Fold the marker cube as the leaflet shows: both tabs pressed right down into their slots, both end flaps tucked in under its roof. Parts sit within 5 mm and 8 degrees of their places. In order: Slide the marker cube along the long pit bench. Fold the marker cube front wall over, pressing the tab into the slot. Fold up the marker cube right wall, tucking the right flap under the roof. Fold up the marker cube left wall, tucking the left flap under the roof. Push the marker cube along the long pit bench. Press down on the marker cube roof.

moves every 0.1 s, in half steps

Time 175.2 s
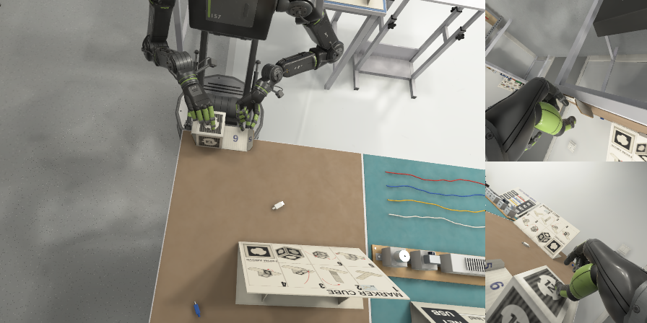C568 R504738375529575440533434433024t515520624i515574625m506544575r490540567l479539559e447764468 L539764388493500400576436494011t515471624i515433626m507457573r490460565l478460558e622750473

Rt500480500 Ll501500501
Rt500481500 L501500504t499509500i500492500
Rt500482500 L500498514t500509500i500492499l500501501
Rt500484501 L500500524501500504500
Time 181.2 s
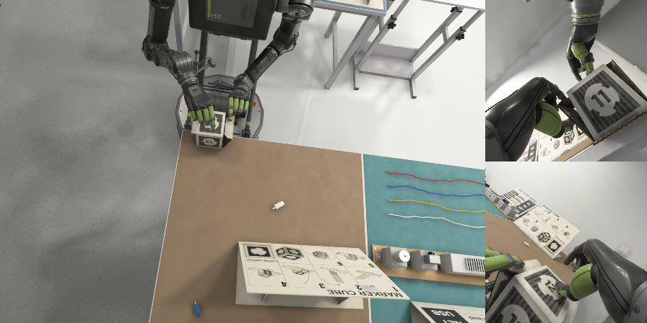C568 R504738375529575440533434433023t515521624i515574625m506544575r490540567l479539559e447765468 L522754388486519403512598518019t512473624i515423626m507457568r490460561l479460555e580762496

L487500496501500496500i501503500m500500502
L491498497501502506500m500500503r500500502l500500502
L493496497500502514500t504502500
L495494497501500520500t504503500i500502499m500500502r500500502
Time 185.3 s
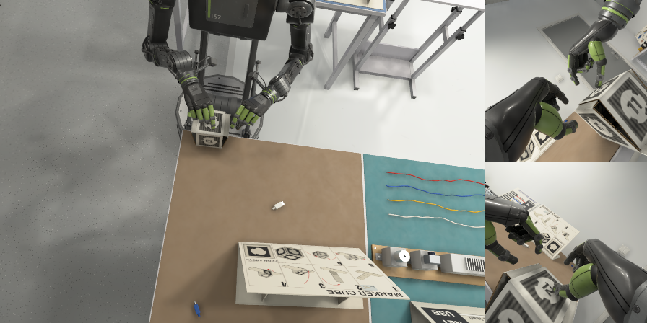C568 R504736375529574440533433433028t517516625i515574625m506544575r490540567l479539559e447764467 L526744377449558436543581539023t515480624i515427625m507457575r490459566l479461560e595764477

R500504498t498489499 L496496489518502497500
R500504500t497491499 L497498492512500500500
Rt497493500 L497498496506498501500
R498504500t496494500
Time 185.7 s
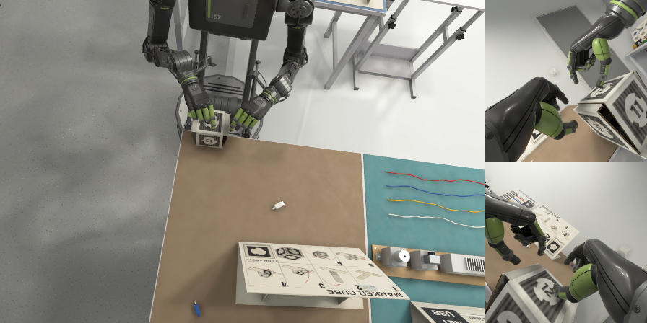C568 R504736375529575440533433433029t516514624i515574625m506544575r490540567l479539559e448765467 L526744376449564442544577546023t515480624i515427625m507457575r490459566l479461560e589765474

Rt496496500
Rt497497500
Rt498498500
Rt499499500
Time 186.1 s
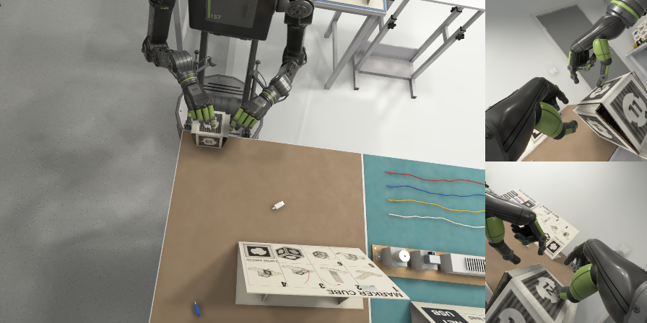C568 R504737375529575440533434433029t514515624i515574625m506544575r490540567l479539559e447765467 L526744376450564442544577547023t515480624i515427625m507457575r490459566l479461560e589765474

Rt499500500 L498498502
Rt499501500
L498498502
Rt500502500 L498498500
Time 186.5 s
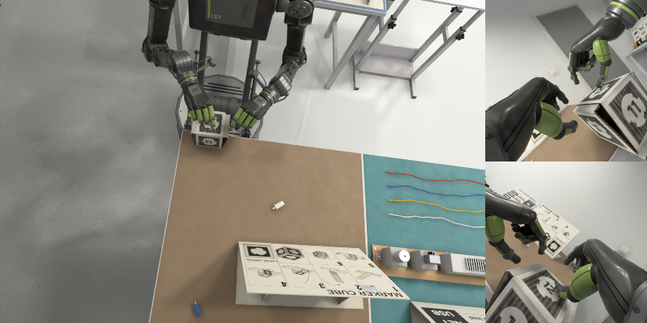C568 R504737375529575441533434433027t514517624i515574625m506544575r490540567l479539559e447765467 L525744376450564442544577547023t515480624i515427625m507457575r490459566l479461560e589765475

hold
Rt501502500
R500498500t501502500
R500494500t501502500
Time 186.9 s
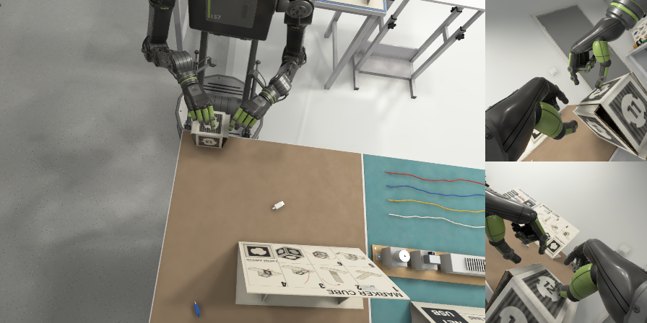C568 R504737375529575441533434433025t514519624i515574625m506544575r490540567l479539559e447765467 L525744376450564442544577547023t515480624i515427625m507457575r490459566l479461560e589765475

R492488501
R478480504498496500500
R453482508493490497500
R425490513486484490500
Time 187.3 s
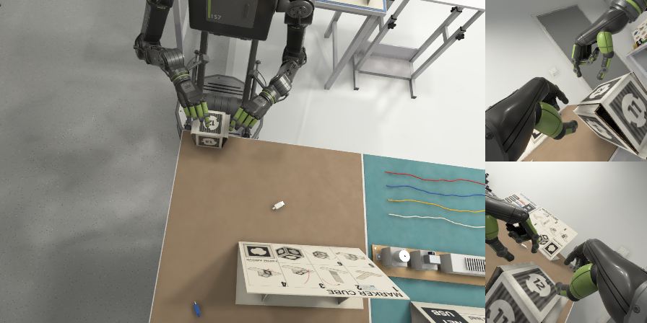C568 R497734376533572439535431437024t515520624i515574625m506544575r490540567l479539559e440763467 L525744376449564442544577547023t515480624i515427625m507457575r490459566l479461560e589765475

R416504517482484489500
R426526517484488489500
R449542513488492492500
R475550506
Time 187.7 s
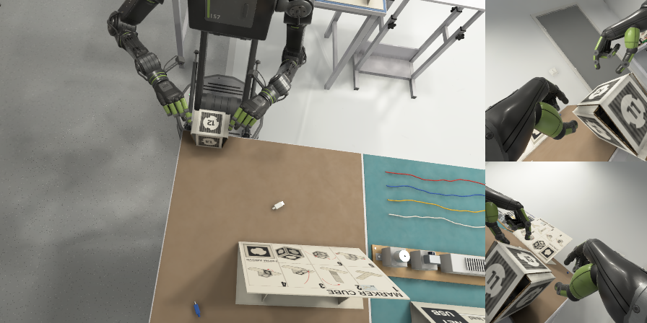C568 R483739379543563435535423447024t515520624i515574625m506544575r490540567l479539559e416752482 L525743376450564442544577546023t515480624i515427625m507457575r490459566l479461560e589765475

R494544501
R502522500500500500500
hold
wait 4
R502498500
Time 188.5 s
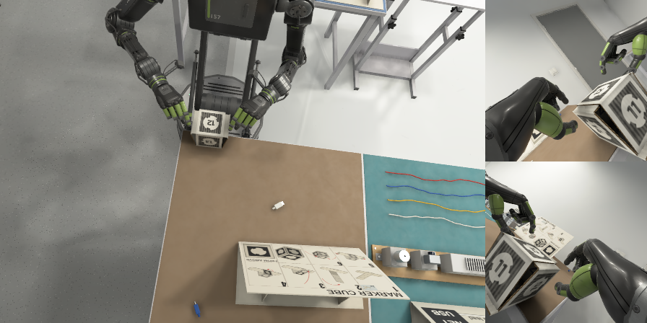C568 R483744379543563435535423448024t515520624i515574625m506544575r490540567l479539559e414750484 L525744376450564442544577547023t515480624i515427625m507457575r490459566l479461560e589765475

hold
R502498500
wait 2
R516500499 L488506502502502502500e510498498
R530500499 L479512506e513496496
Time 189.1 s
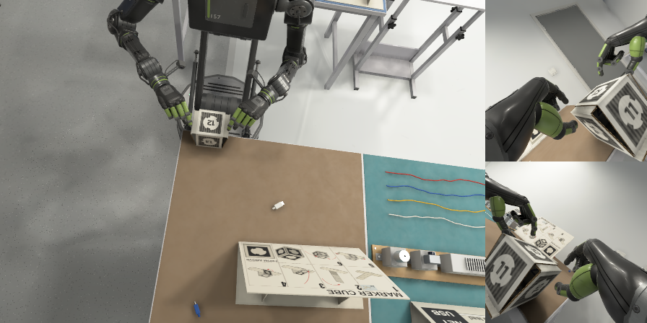C568 R486744379543563435535423448024t515520624i515574625m506544575r490540567l479539559e416751484 L523745377449564443544577547023t515480624i515427625m507457575r490459566l479461560e589765474

R530498499498500500500 L480510503502502502500e504500497
R524498500 L482504503
R518498501 L482500503
R516500499 L484500503e497500496
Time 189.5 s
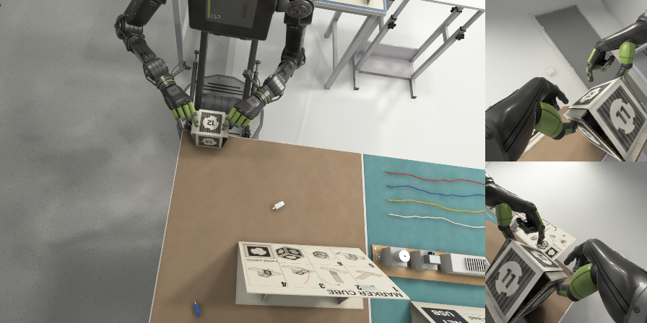C568 R490744379543563435535422448024t513519624i515574625m506544575r490540567l479539559e422755483 L519745378448564444544577547023t514480624i515427625m507457575r490459566l479461560e588765474

R516500499 L486500500e505500491
R518500499t503501500 L486500500e501500492
R518500499 L484500501e497502494
R518498499t504501500 L484500501t503499500e497500494
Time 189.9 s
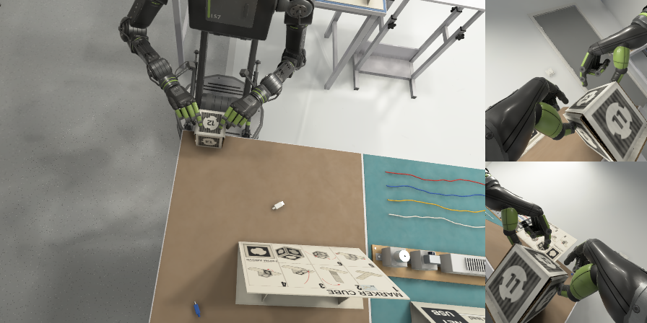C568 R493744379542563435536422448024t512520624i515574625m506544575r490540567l479539559e425757482 L517745378448564444544576547023t513480624i515427625m507457575r490459566l479461560e589765473

R512496498 L490496500t504499500e501500492
R506492497t505501501 L495492497e504500489
R505488491t506502501 L496490490t505498500
R503488481 L497488480
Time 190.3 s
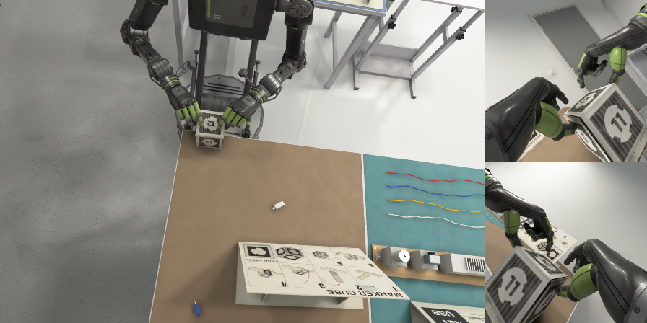C568 R494742377542563435536422448026t513518625i515574625m506544575r490540567l479539559e427758480 L516744376449565444544576547025t513482624i515427625m507457575r490459566l479461560e589766470

R500492465t507504500 L496492464t506497500
R500496453t507505500 L494496452t506496500
R501498447 L493498448t507496500
R501498447t507506499 L493498448t507495500
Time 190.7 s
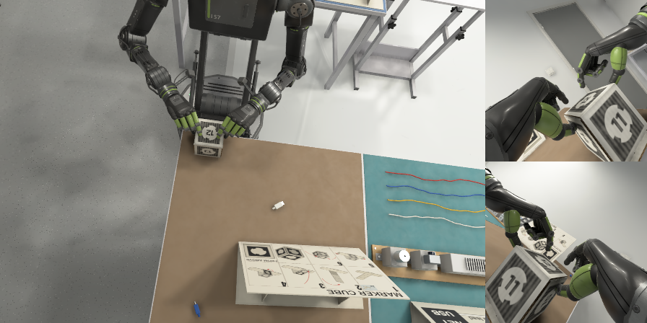C568 R493741367542563435536422448026t513518625i515574625m506544575r490540567l479539559e426757471 L515744366449565444544576547025t513482624i515427625m507457575r490459566l479461560e588765461

R501498447 L493498448
R501498449 L493498450t507494500
R502498451t508506499 L492498453t508493500
R501498457 L492498457
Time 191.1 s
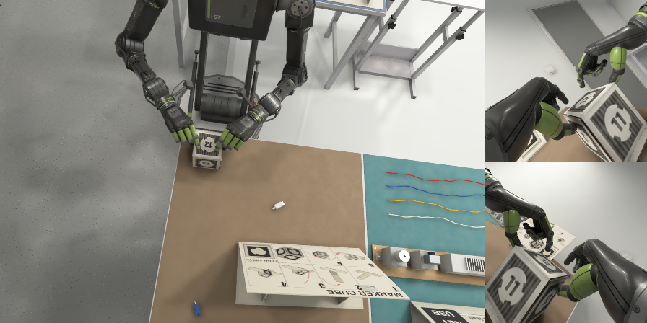C568 R492741356542563435536422448025t514519624i515574625m506544575r490540567l479539559e425755461 L514744355449565444545576547025t513481625i515427625m507457575r490459566l479461560e588764450

R503502473 L493502473
R506506489t508506500 L496506490t509493499
R506506499 L496508501
R507506503t509507500 L494506503
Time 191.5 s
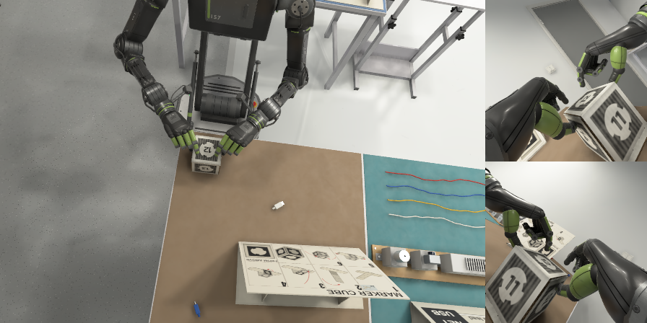C568 R492743353542563435536422448024t514519624i515574625m506544575r490540567l479539559e425754458 L514745352449565444544576547022t514479624i515427625m507457575r490459566l479461560e588763447

Lt509494499
L494502503
hold
Rt510506499
R507500503t511502499i500504500 Lt509500500i499495500
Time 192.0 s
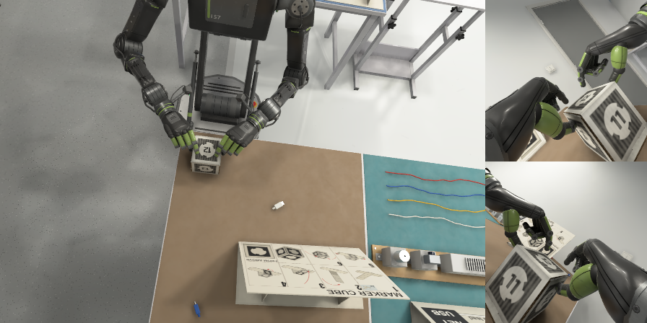C568 R492743353542563435536422448023t514520624i515574625m506544575r490540567l479539559e424753458 L514746352449565443545576547021t514478624i515427625m507457575r490459566l479461560e589763447

R500498502t511501499 L501498504t509501500
R492498503 L509496503t509502500
R487496504t508501500 L514496502t508502500i500499500
R485494505t500503500i499496500 L519496503t505507500i500496500e513498504
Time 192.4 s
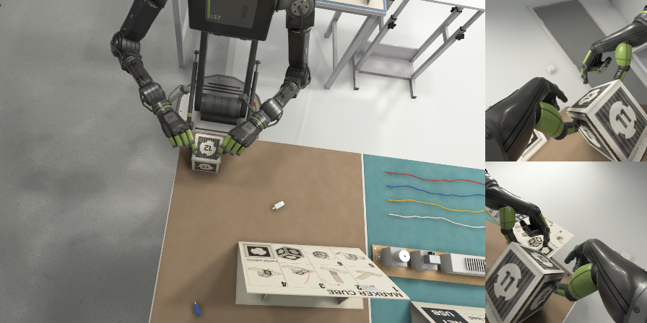C568 R489743354543563435536422448026t523520624i515577625m506544575r490540567l479539559e422752459 L516745352448565444544576547026t522481624i515423625m507457575r490459566l479461560e591762447

R489488504t494504500i500495500m500500499r500500499 L518490511502500500500t502520500i500486500e506500509
R495478505t494511499i501489499m500500497r500500497l500500498 L520484519504498497500t495518500
R502464510t496518496i502482496l500500497 L528472532506494497500t492512500
R507454515502500500500t498496500i500501500m500500501r500500501l500500501e518512497 L536464544507492495500t493503500
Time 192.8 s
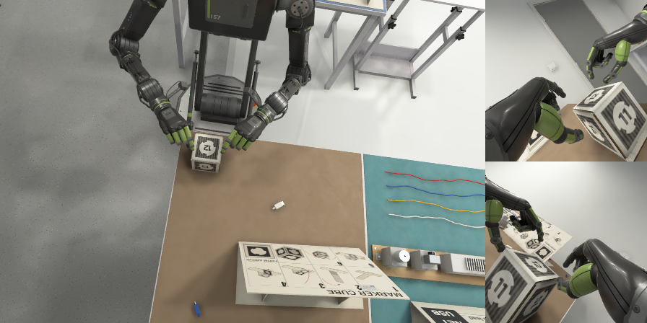C568 R488738355543563435535422448005t517533622i516563623m506544572r490540564l479539557e421751459 L522741357451567445544574551051t518499624i515409625m507457575r490459566l479461560e591763450

R522456519505504503500t498491501l500500502e541524493 L542458554507492493500t496500500
R540466521509506507500r500500502l500500502e562530485 L544456555508492490500
R559480522514510510500 L544456553508492490500
R569490523518512511500 L541460548509492492500
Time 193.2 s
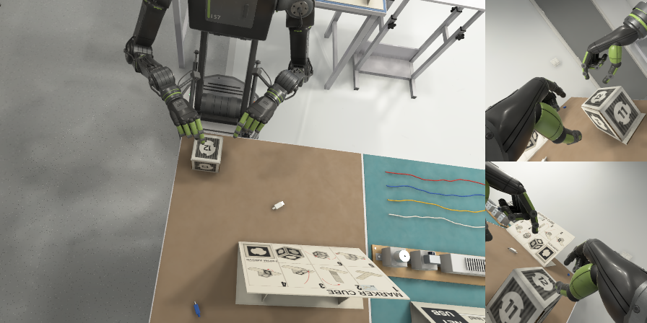C568 R498732360536570439536429440022t515521624i515573625m506544574r490540566l479539559e434757456 L531733369459573446545568558051t515498624i515409625m507457575r490459566l479461560e593763455

R558494518514512510500 L530470535507494495500
R537494512509508507500 L518480523503496495500
R517498507 L506490513
hold
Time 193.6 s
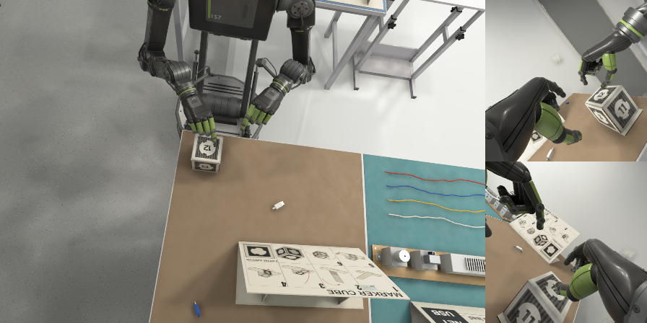C568 R505732362531575442535434434023t515521624i515573625m506544574r490540566l479539559e446760452 L535730373462576447546565560051t515498624i515409625m507457575r490459566l479461560e595763455

R498498502500500500500
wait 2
R500498500
hold
L500496502
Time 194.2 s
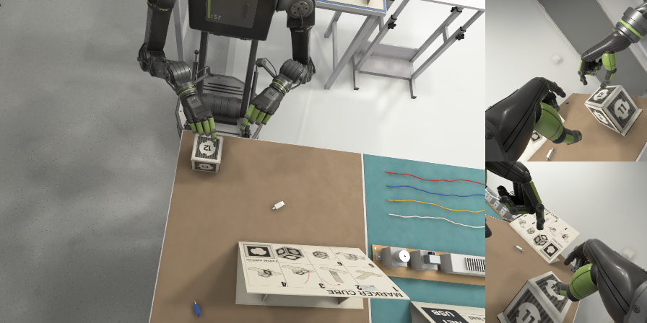C568 R505732361531575442535434434023t515521624i515573625m506544574r490540566l479539559e446760452 L535730373462576447546565560051t515498624i515409625m507457575r490459566l479461560e595763455

hold
hold
hold
R503518506500502500500
R508534509e498508525
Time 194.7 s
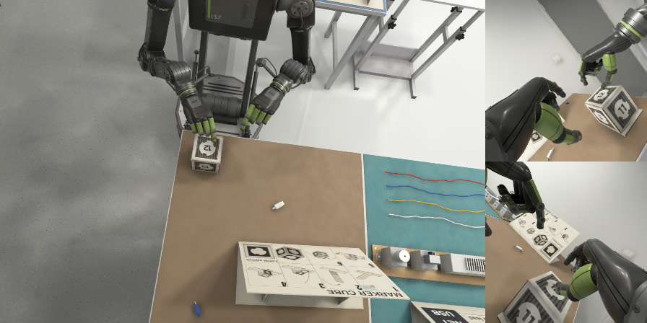C568 R505733362530575441535434433023t515521624i515573625m506544574r490540566l479539559e446761453 L535729373462576447546565560051t515498624i515409625m507457575r490459566l479461560e596763455

R508532509502502500500e493506519
R501518504
R498514502
R500514500t500498501
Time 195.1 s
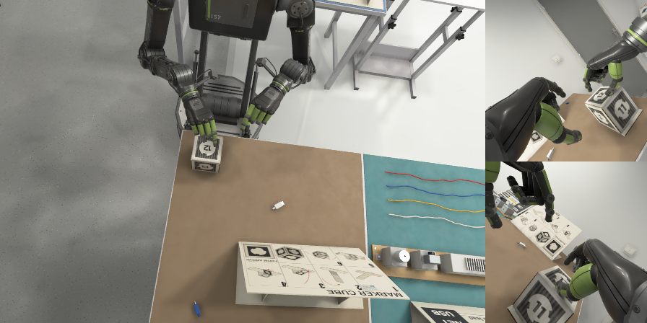C568 R506738363530575442534434433020t515523623i515573625m506544574r490540566l479539559e445762457 L535729373462576447546565560051t515498624i515409625m507457575r490459566l479461560e596763455

R500512500 L498498500502500500500
R500510498t500494501
Rt500492501
Rt500490502
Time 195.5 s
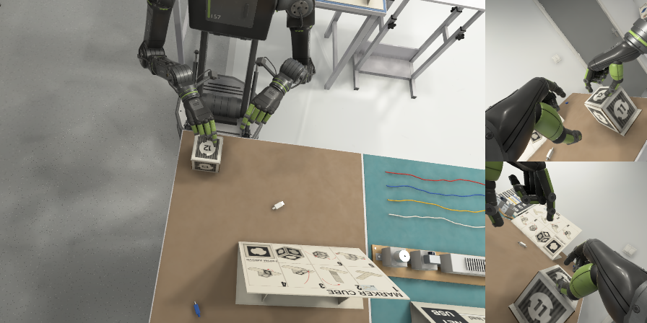C568 R506739363530575442534434433018t515526623i515573625m506544574r490540566l479539559e445762457 L535729373462576447546565561051t515498624i515409625m507457575r490459566l479461560e595763454

Rt500489502
R500502498t500488502
R498494500t500487502
R493482505t500487501
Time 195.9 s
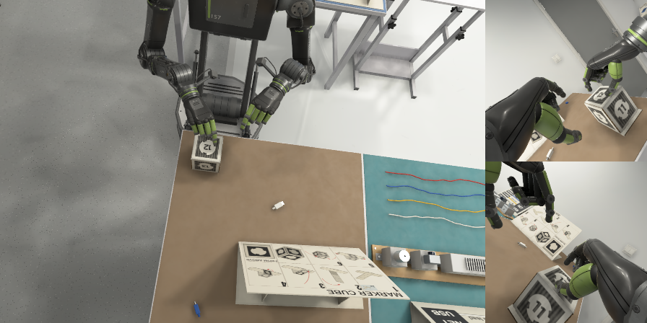C568 R506737363530576442534435432022t516521625i515573625m506544574r490540566l479539559e445761456 L535729373462576447546565561051t515498624i515409625m507457575r490459566l479461560e595763454

R482470513t499482500i499506500
R462466525t500475498i500518501
R443468536t500486499i500518500
R431472545t500495500
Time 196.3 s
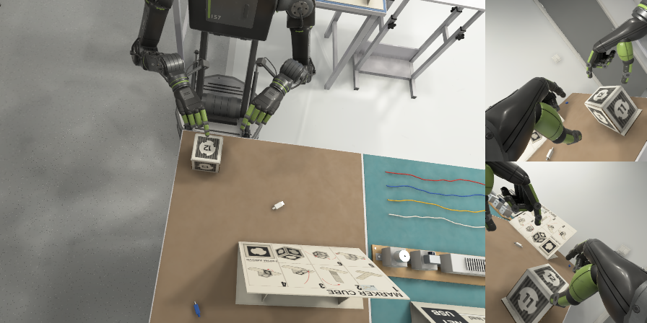C568 R496731369530576442534435432054t515498624i515590626m506544574r490540566l479539559e439760457 L535729373462576447546565561051t515498624i515409625m507457575r490459566l479461560e595763454

R425474548t500503500
R423476548i500501500
R427476545
R443480536
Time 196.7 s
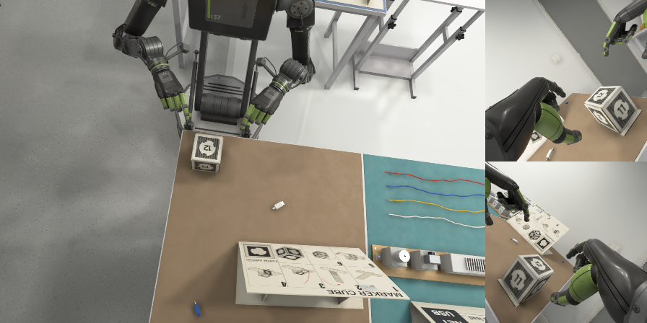C568 R480726379530576442534434433051t515502624i515592625m506544574r490540566l479539559e422755468 L535729373462576447546565561051t515498624i515409625m507457575r490459566l479461560e595763454

R464488525
R484494511
hold
R500498500
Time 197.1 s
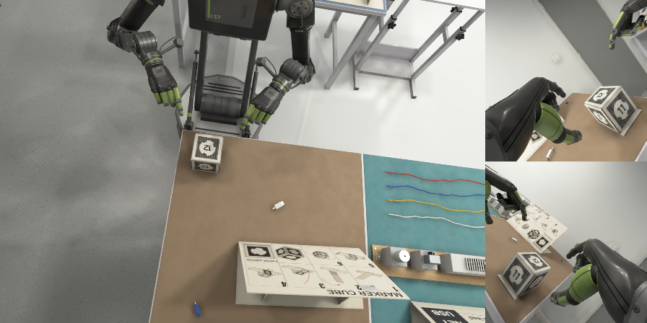C568 R477725382530576442534435433051t515502624i515592625m506544574r490540566l479539559e417752472 L535729373462576447546565561051t515498624i515409625m507457575r490459566l479461560e595763454

hold
hold
hold
hold
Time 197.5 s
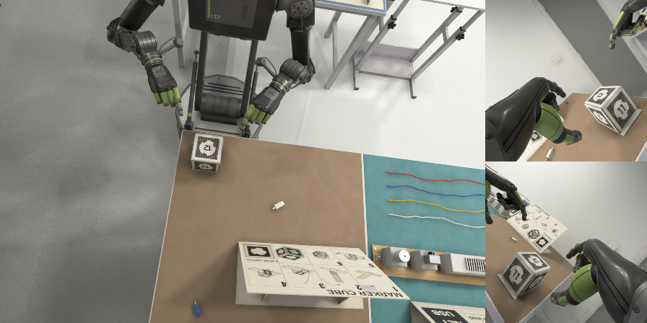C568 R477725382530576442534435433051t515502624i515592625m506544574r490540566l479539559e417752472 L535729373462576447546565561051t515498624i515409625m507457575r490459566l479461560e595763454

hold
hold
hold
hold
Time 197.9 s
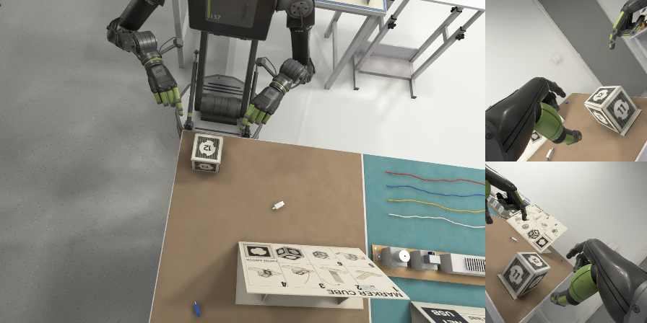C568 R477725382530576442534435433051t515502624i515592625m506544574r490540566l479539559e417752472 L535729373462576447546565561051t515498624i515409625m507457575r490459566l479461560e595763454

done
